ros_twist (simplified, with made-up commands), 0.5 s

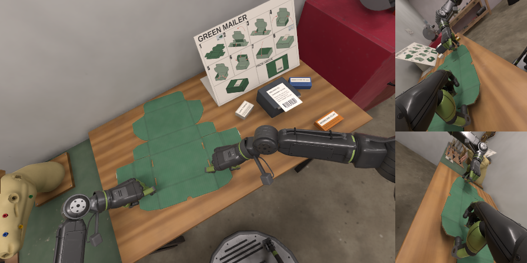R 451 -86 38, 5 16 -99, 29 94 17, 32, tips 16 14 107, 16 78 108, 6 43 74, -10 40 66, -21 39 59. L 489 200 38, 0 -16 -99, -4 99 -16, 32, tips 16 -14 107, 16 -78 108, 6 -44 74, -10 -40 66, -21 -39 59. Base. Camera 263 -31 729, 48 -6 -88, -42 -89 -17

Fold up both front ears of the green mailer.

right_twist: {linear: {x: -0.001, y: 0.000, z: 0.000}, angular: {x: 0.00, y: 0.00, z: 0.00}}
right_gripper: {position: 0.014}
right_thumb: {thumb_x: 0.000, thumb_y: 0.002, thumb_z: -0.001}
right_index: {index_x: 0.000, index_y: 0.000, index_z: 0.000}
right_middle: {middle_x: 0.000, middle_y: 0.000, middle_z: 0.000}
right_ring: {ring_x: 0.000, ring_y: 0.000, ring_z: 0.000}
right_little: {little_x: 0.000, little_y: 0.000, little_z: 0.000}
left_twist: {linear: {x: 0.000, y: 0.000, z: 0.000}, angular: {x: 0.00, y: 0.00, z: 0.00}}
left_gripper: {position: 0.014}
left_thumb: {thumb_x: 0.001, thumb_y: -0.004, thumb_z: -0.001}
left_index: {index_x: 0.000, index_y: 0.000, index_z: 0.000}
left_middle: {middle_x: 0.000, middle_y: 0.000, middle_z: 0.000}
left_ring: {ring_x: 0.000, ring_y: 0.000, ring_z: 0.000}
left_little: {little_x: 0.000, little_y: 0.000, little_z: 0.000}
cmd_vel: {linear: {x: 0.000, y: 0.000}, angular: {z: 0.000}}
